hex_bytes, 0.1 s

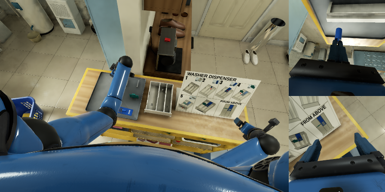R 542 716 185, 36 78 51, 81 2 -59, 94. L -213 756 545, -50 83 24, -42 1 -91, 3. Base. Head 9 63. Camera 907, 0 89 45, 100 0 0

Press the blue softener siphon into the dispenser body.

80080080080080080000089E7A27688828068B8FFF800800800800800
